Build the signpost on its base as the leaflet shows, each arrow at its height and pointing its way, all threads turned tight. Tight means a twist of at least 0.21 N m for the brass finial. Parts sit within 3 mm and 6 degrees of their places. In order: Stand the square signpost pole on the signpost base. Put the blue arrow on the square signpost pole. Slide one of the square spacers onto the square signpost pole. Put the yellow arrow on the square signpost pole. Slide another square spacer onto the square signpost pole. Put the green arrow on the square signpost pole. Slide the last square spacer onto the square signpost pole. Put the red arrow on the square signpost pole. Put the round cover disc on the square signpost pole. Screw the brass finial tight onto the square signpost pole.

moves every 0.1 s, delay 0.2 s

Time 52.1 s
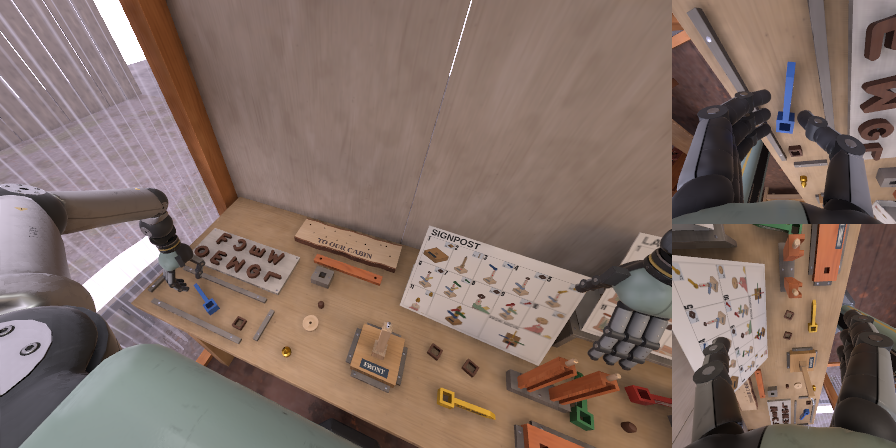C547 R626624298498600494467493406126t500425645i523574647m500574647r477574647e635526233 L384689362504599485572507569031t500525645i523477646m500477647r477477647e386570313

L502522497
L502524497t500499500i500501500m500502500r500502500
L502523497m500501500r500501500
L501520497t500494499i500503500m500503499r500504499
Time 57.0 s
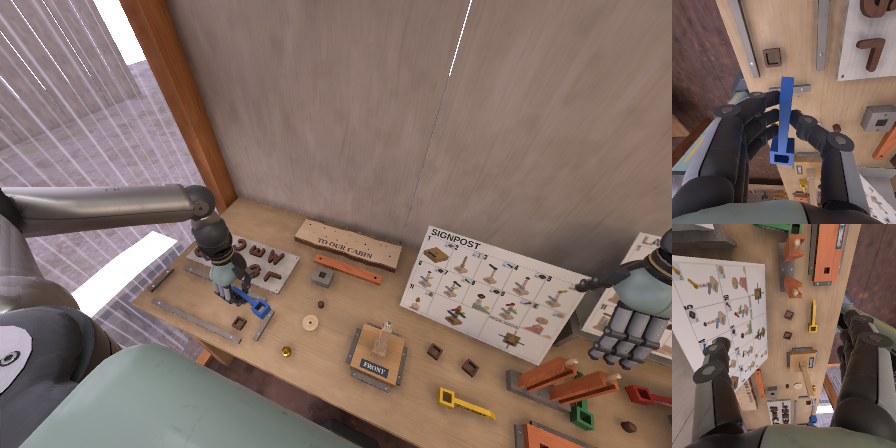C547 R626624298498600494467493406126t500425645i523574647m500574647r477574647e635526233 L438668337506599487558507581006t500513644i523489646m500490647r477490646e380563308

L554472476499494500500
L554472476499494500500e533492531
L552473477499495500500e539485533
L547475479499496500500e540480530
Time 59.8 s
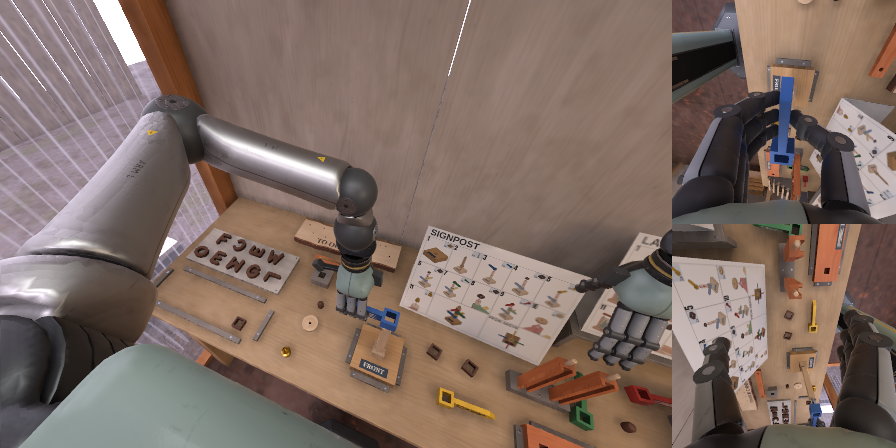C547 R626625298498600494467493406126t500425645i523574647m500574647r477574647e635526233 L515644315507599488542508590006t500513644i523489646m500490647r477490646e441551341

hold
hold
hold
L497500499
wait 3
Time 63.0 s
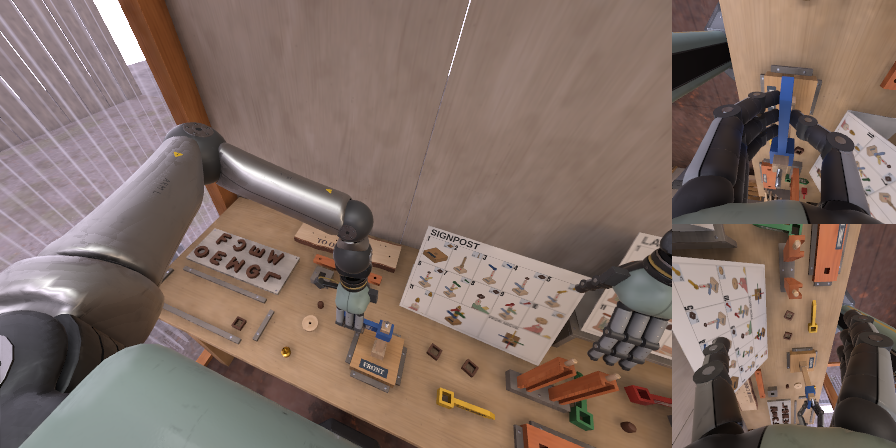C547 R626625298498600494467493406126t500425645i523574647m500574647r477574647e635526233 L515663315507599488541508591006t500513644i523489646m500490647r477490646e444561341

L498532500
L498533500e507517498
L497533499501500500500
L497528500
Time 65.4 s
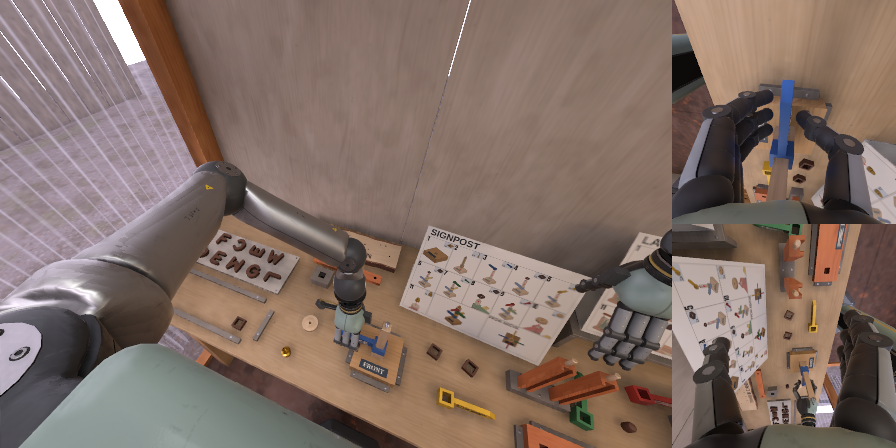C547 R626625298498600494467493406126t500425645i523574647m500574647r477574647e635526233 L515689315507599488541508591027t500523645i523478647m500479647r477479647e448578339

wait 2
L497490500
L494479501
L492470503
L488465503
L483460504499502500500
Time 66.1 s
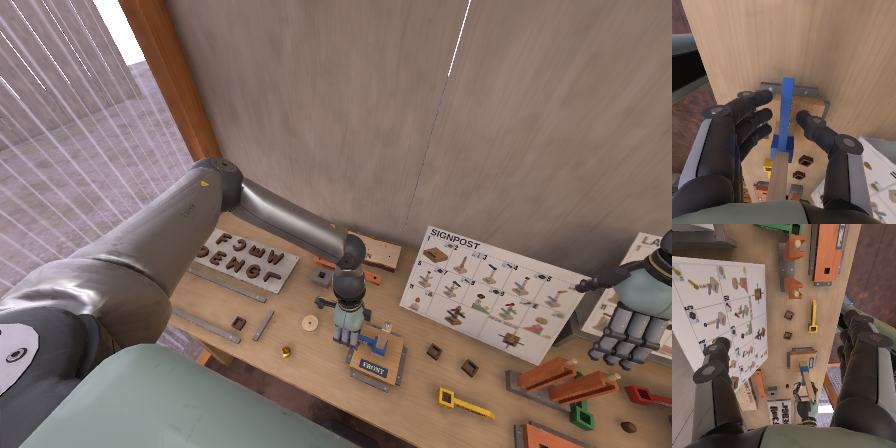C547 R626625298498600494467493406126t500425645i523574647m500574647r477574647e635526233 L514685315507599488541508591027t500523645i523478647m500479647r477478647e446575340

L477460504498506499500
L470474503497518495500e463478496
L466491502496531492500
L467501501494537492500
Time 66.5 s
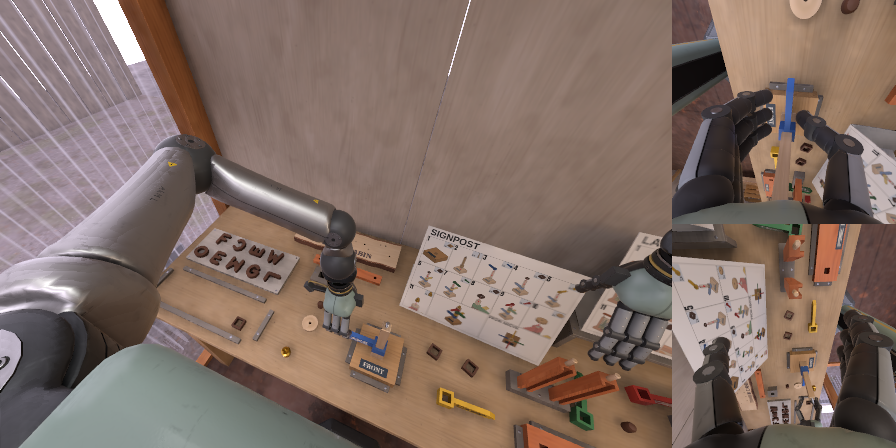C547 R626625298498600494467493406126t500425645i523574647m500574647r477574647e635526233 L505667318508599487548508587027t500523645i523478647m500479647r477478647e431562340

L471505500493537493500
L475508500492537493500
L477509500492537494500
L477510499491537496500e515497504
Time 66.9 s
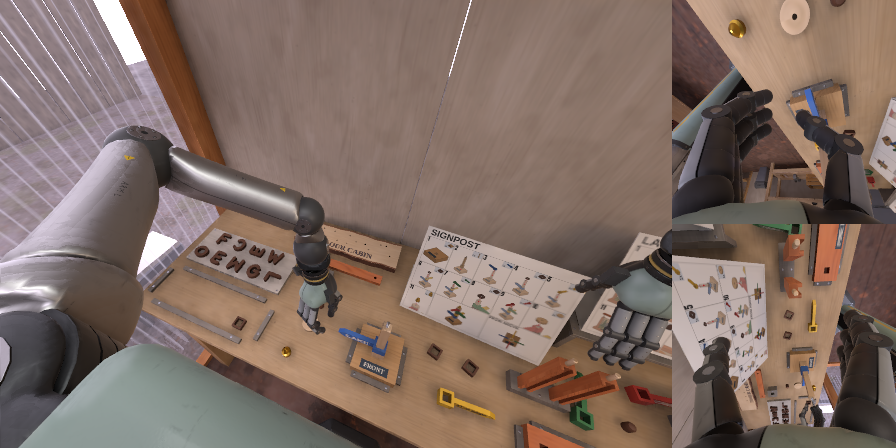C547 R626625298498600494467493406126t500425645i523574647m500574647r477574647e635526233 L494667318508597475583507555027t500523645i523478647m500479647r477478647e423561338

L476510499491537497500e522498507
L475511499491537499500e523508505
L474511498491535500500
L477510498493528501500
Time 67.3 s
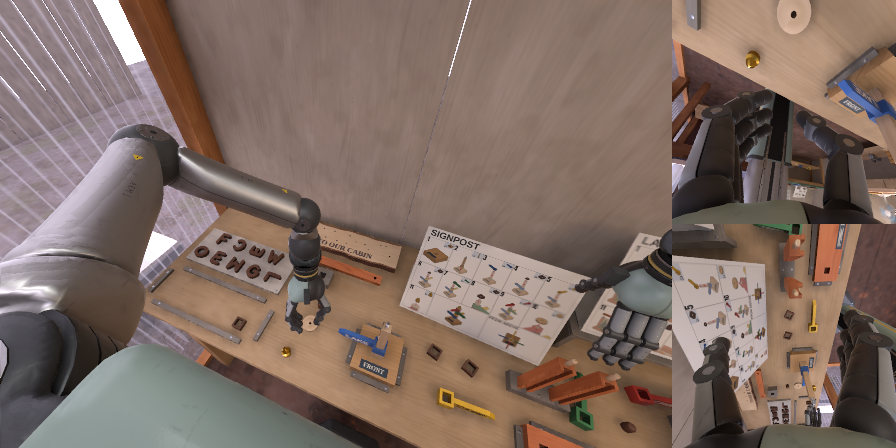C547 R626625298498600494467493406126t500425645i523574647m500574647r477574647e635526233 L483672318496592461600505501027t500523645i523478647m500479647r477478647e426560339

L481507499495520501500
L489504498497511501500
L495502498
L498500498500501500500
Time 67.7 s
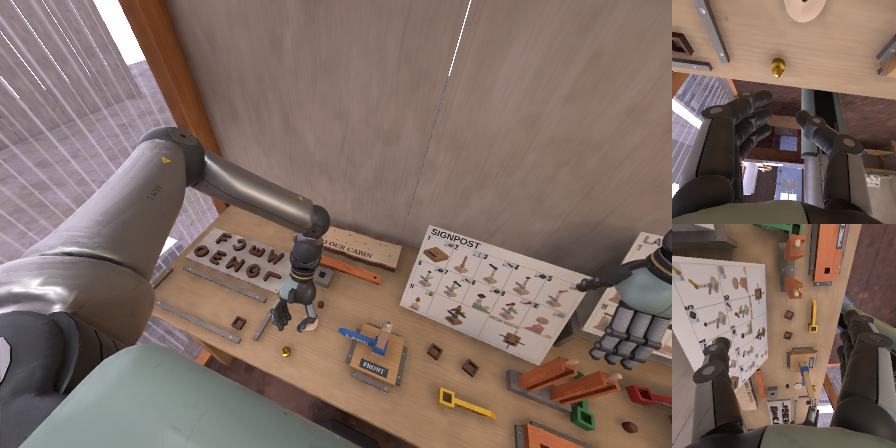C547 R626624298498600494467493406126t500425645i523574647m500574647r477574647e635526233 L473676318477587456591504459027t500523645i523478647m500479647r477478647e434562340

hold
hold
hold
hold
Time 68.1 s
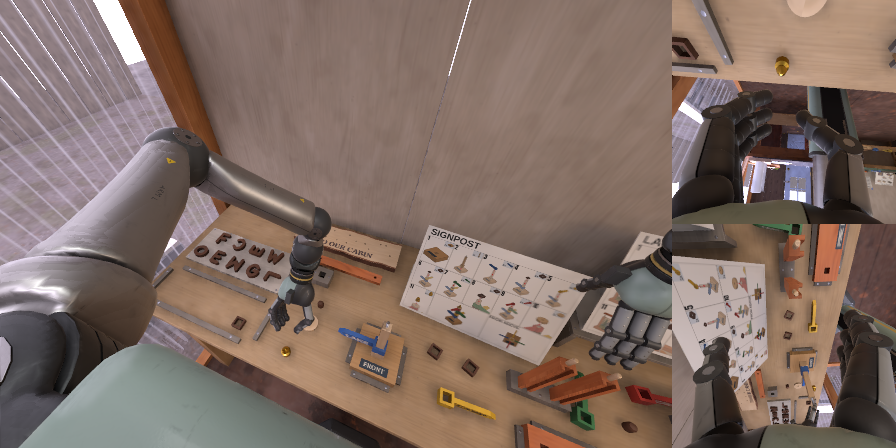C547 R626624298498600494467493406126t500425645i523574647m500574647r477574647e635526233 L472676318475586456590504456027t500523645i523478647m500479647r477478647e435563340

hold
hold
L500500499
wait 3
Lt500502501i500496501m500497500r500496501
Lt500515504i500475504m500485503r500481503
Lt500530505i500448499m500466504r500454502
Lt500545501i500437489m500455500r500432488
Lt500541497i500447483m500462497r500444484
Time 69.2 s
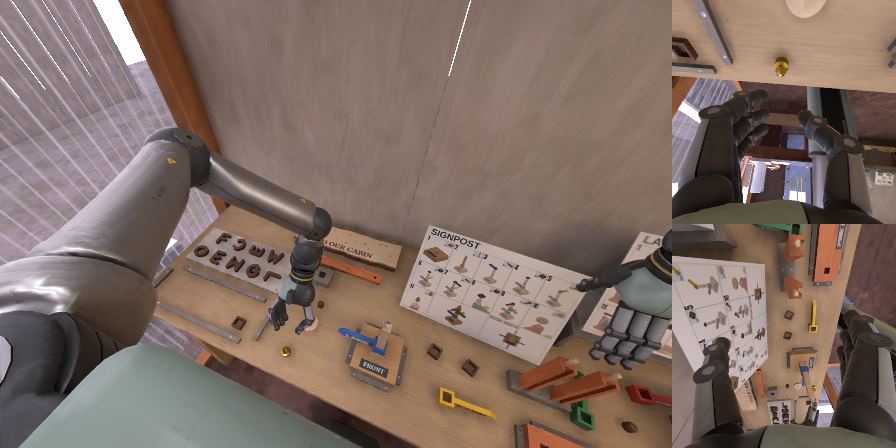C547 R626624298498600494467493406126t500425645i523574647m500574647r477574647e635526233 L472676318475586456590504456051t500534648i523457651m500465650r477461650e436563340

Lm500476495r500468486
Lt500515496i500484490r500487492
Lt500508497i500490493r500490493
Lt500504498i500492494r500491493
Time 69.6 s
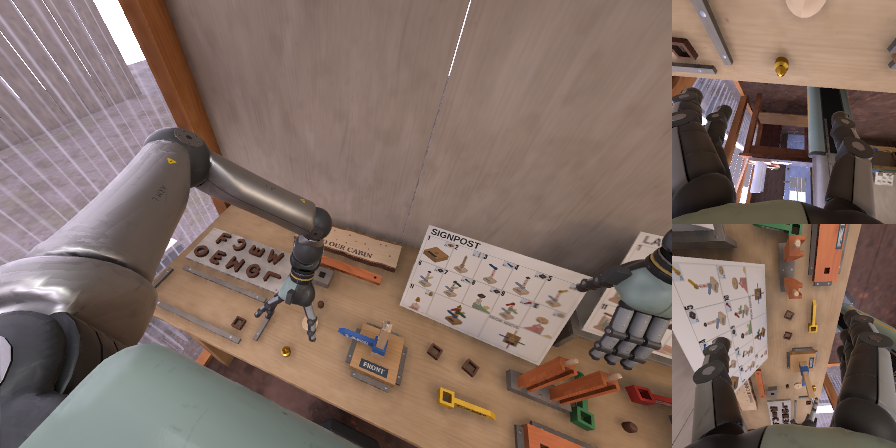C547 R626624298498600494467493406126t500425645i523574647m500574647r477574647e635526233 L472676318475586456590504456126t500572646i523405635m500428647r477407636e436563340

L494500502t500499499m500503500
L486502506t500494500m500507500
L478503509t500491500m500510500
L473504512t500489500m500511500
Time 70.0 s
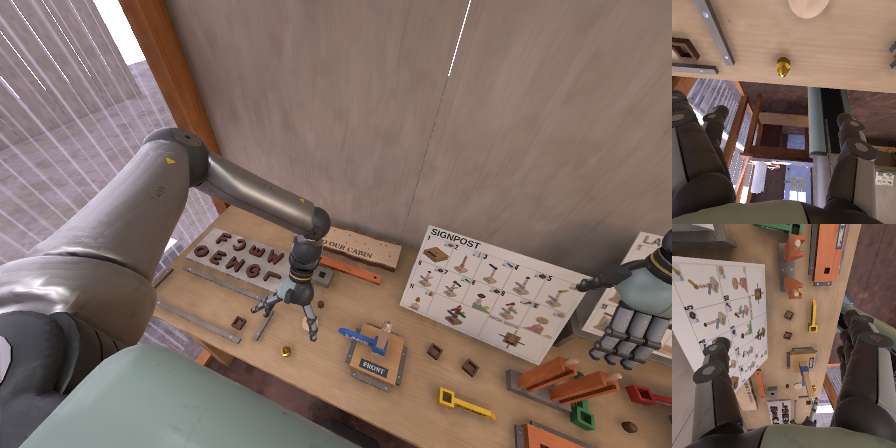C547 R626624298498600494467493406126t500425645i523574647m500574647r477574647e635526233 L470676319475586456590504456126t500574645i523398629m500428647r477399630e435563340

L467505516t500490500m500511500e480505495
L461506518t500492500m500511500e477508494
L456507520t500494500m500511500e479504494
L453508522t500494499m500511499e482501494
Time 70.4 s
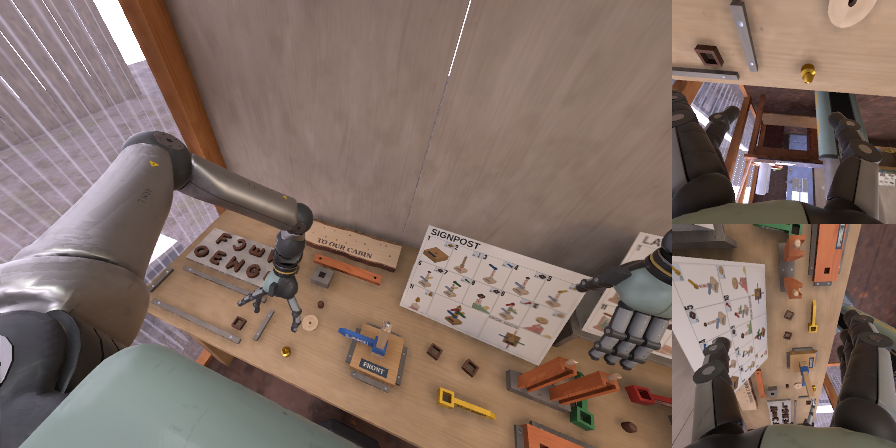C547 R626624298498600494467493406126t500425645i523574647m500574647r477574647e635526233 L458679325475586456590504456103t500562646i523397629m500442647r477398630e428564339

L454508522t500494499m500511499e486501495
L458509520t500493499m500511500e487507494
L464510515501501500500t500492499m500511500e489511495
L470512511t500491500m500505500
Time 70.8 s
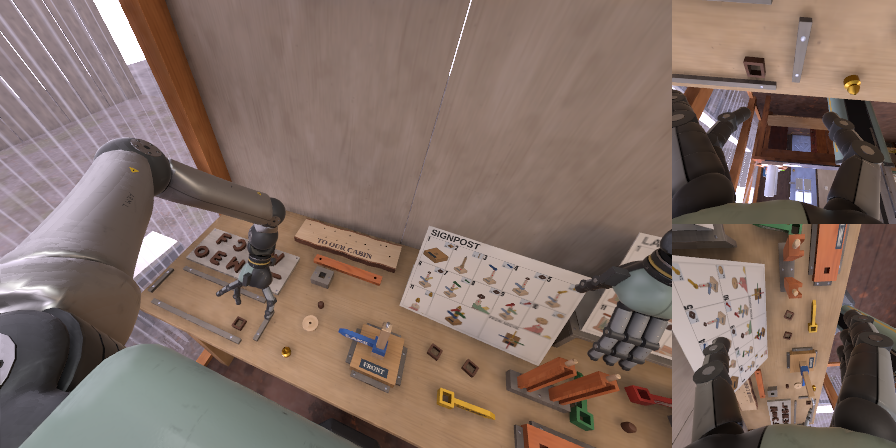C547 R626625298498600494467493406126t500425645i523574647m500574647r477574647e635526233 L439683335475586456590503456083t500555645i523397629m500455646r477398630e419565336

L478514506t500491500m500505500
L488515501501500501500t500490500m500504500
L496512497t500491500
L500506498t500491500m500503500
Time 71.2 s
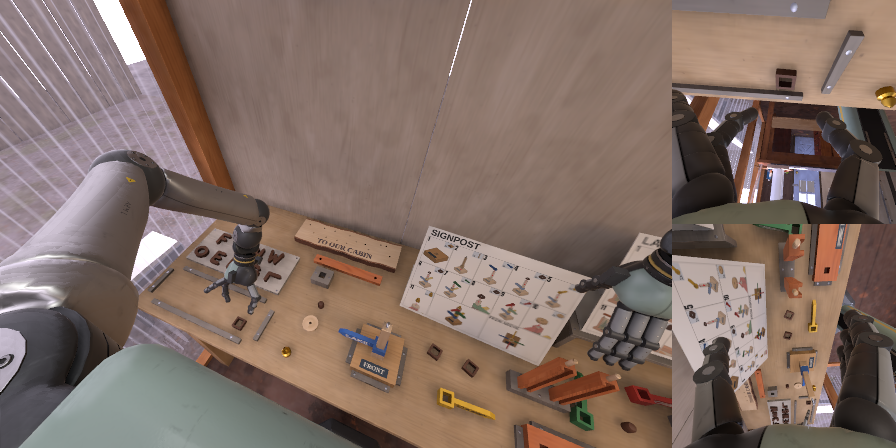C547 R626625298498600494467493406126t500425645i523574647m500574647r477574647e635526233 L428689340475586456590503456067t500547645i523397629m500462646r477398630e415569334

Lt500498500m500505500
Lt500491499i500503502m500517497r500504503
Lt500498500i500500499m500501500r500499500
Lt500497500i500500499m500501500
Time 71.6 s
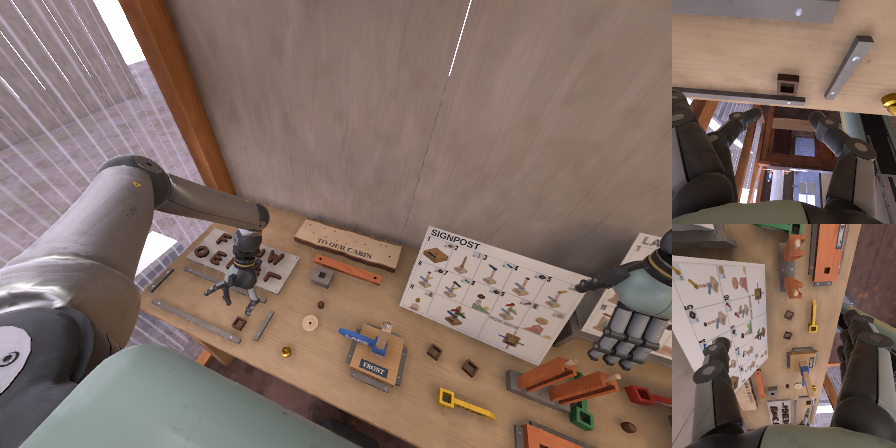C547 R626625298498600494467493406126t500425645i523574647m500574647r477574647e635526233 L427692339475586457590504456054t500539645i523397629m500467646r477398630e416571334

Li500498498m500491501
L499504497
L497512494i500500501e500513497
L496519492i500499500e500520496
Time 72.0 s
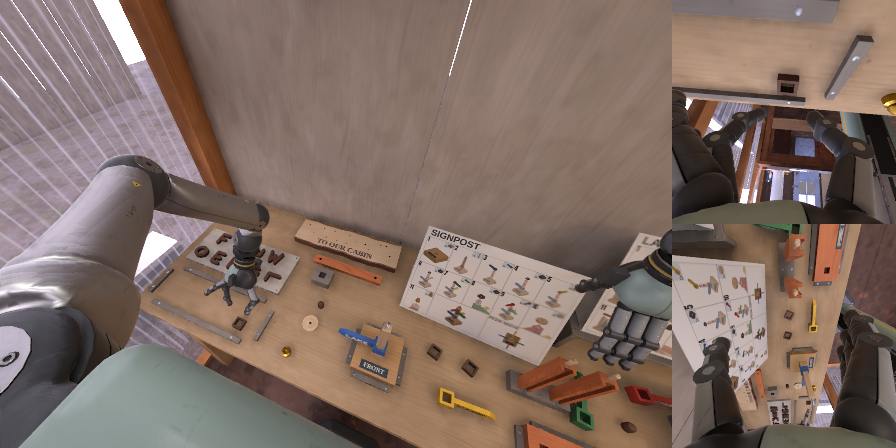C547 R626625298498600494467493406126t500425645i523574647m500574647r477574647e635526233 L428692339475587457590504456049t500536645i523398629m500469646r477398629e416571334

L495524490
L495525491m500501500
L497522493t500496500i500502501m500506500r500501501
L498518494t500499500i500501500m500501500r500499500
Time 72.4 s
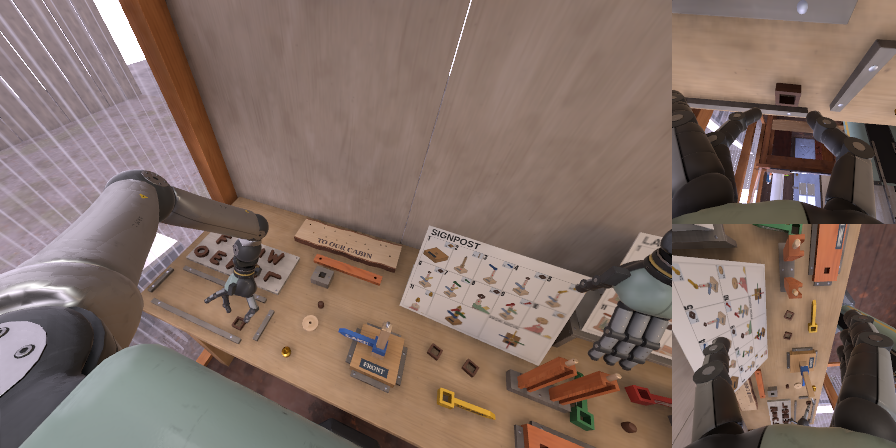C547 R626624298498600494467493406126t500425645i523574647m500574647r477574647e635526233 L426703336475586456590504456052t500536645i523397629m500466646r477398629e417580332

L498514495t500497500m500504500r500500501
L498508497t500499500m500499500r500499500
L499504498501501499500i500498498
L498503499501501500500
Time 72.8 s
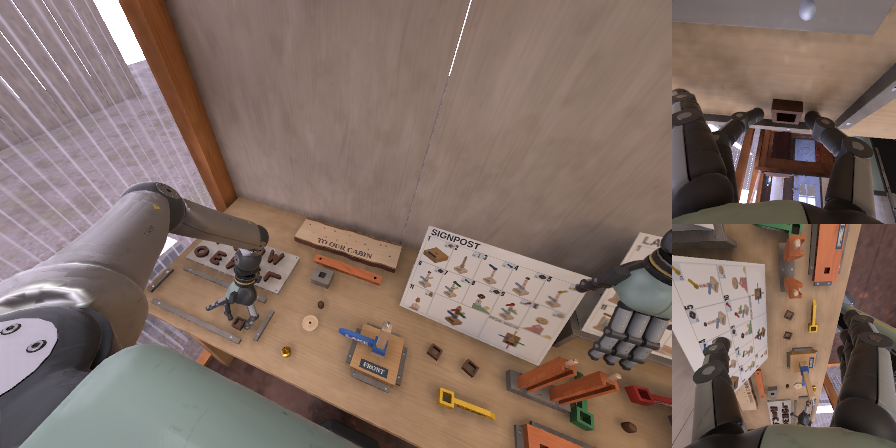C547 R626624298498600494467493406126t500425645i523574647m500574647r477574647e635526233 L425708334475586456590504456047t500534644i523401633m500469646r477397629e418584332

L498503499t500501501i500498498
hold
L498501499i500498498
L498499499t500501501
